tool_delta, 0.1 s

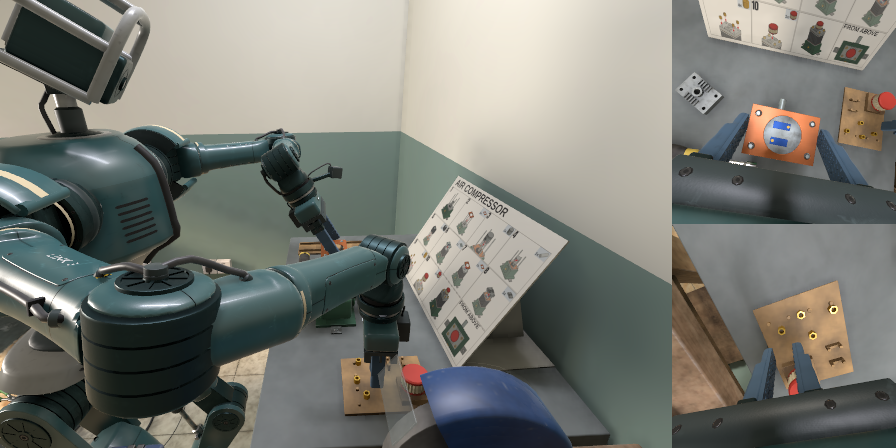R 62 434 419, 0 100 0, 6 0 100, 22. L -7 320 668, 50 87 2, 4 0 -100, 83. Base. Camera 497, 0 38 93, 100 1 0

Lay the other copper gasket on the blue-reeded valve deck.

R500500500 L493500511500500500497
